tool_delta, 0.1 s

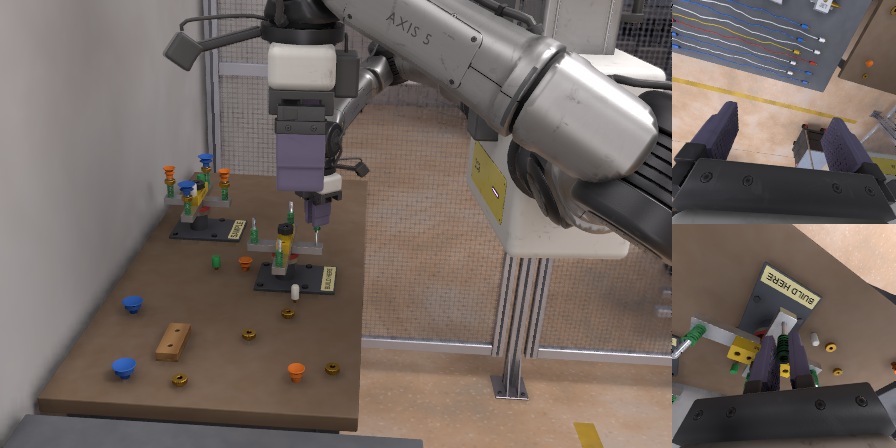R -18 593 1389, 0 100 0, 60 0 -80, 14. L -24 205 618, 0 100 0, -4 0 100, 94. Base. Camera 1592, 1 40 92, 100 -4 0

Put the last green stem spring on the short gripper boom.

R500500520500500500486 L500500500
